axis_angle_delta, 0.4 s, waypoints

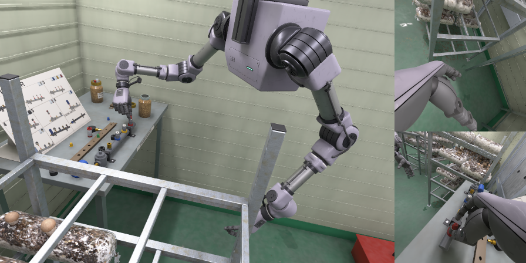R 408 -416 973, -24 10 -96, 42 91 -1, 13, tips 15 26 125, 22 65 126, 5 43 70, -11 40 63, -27 38 57. L 49 136 758, 29 -85 -44, -56 -52 64, 96, tips 15 12 123, 26 -105 124, 5 -106 125, -16 -106 122, -40 -102 103. Base. Camera 547 742 1546, -36 -80 -48, -93 34 13

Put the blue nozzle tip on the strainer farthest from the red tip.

right position: 3.2 -4.6 0.3; rotation: -0.16 -0.22 -0.96 19.1; gripper: 1.6; thumb: 0.0 -0.2 0.0; index: 0.0 0.2 0.0; middle: 0.0 0.1 0.3; ring: 0.0 0.0 0.2; little: 0.0 0.0 0.3
left position: 0.0 0.0 0.0; index: 0.0 0.0 0.0; middle: 0.0 0.0 0.0
base: 0.0 0.0 0.0
